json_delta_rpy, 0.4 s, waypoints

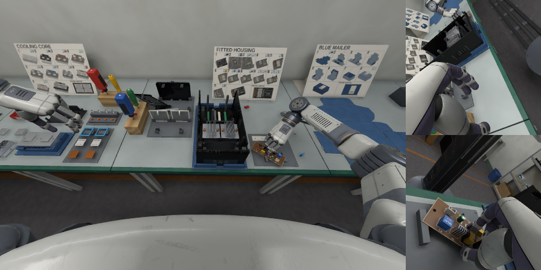R 461 -329 27, -9 22 -97, -77 60 21, 11, tips 15 28 125, 15 65 126, 7 43 74, -10 40 66, -22 39 60. L 389 430 278, 0 0 -100, -9 100 0, 54, tips 15 -12 124, 24 -81 126, 6 -82 126, -10 -40 66, -21 -39 59. Base. Head 0 54. Camera 123 0 613, 58 0 -81, 0 -100 0

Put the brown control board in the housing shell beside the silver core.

{"right": {"position": {"x": -0.1, "y": 0.0, "z": 0.0}, "rotation": {"roll": -0.1, "pitch": -0.1, "yaw": 0.0}, "grip": 0.02, "thumb": {"thumb_x": 0.0, "thumb_y": 9.9, "thumb_z": -0.4}, "index": {"index_x": -0.1, "index_y": 0.3, "index_z": 0.0}, "middle": {"middle_x": 0.0, "middle_y": -0.1, "middle_z": 0.0}, "ring": {"ring_x": 0.0, "ring_y": 0.0, "ring_z": 0.1}, "little": {"little_x": 0.2, "little_y": 0.0, "little_z": 0.1}}, "left": {"position": {"x": -0.1, "y": 0.0, "z": 0.0}, "grip": 0.56, "thumb": {"thumb_x": -0.2, "thumb_y": 0.0, "thumb_z": 0.0}, "index": {"index_x": -0.2, "index_y": -0.7, "index_z": 0.0}, "middle": {"middle_x": 0.0, "middle_y": 0.2, "middle_z": 0.0}, "ring": {"ring_x": -0.1, "ring_y": -0.1, "ring_z": -0.4}, "little": {"little_x": 0.2, "little_y": 0.0, "little_z": 0.0}}, "base": {"forward": 0.0, "left": 0.1, "turn_left": 0.0}, "head": {"pan": 0.0, "tilt": -0.1}}
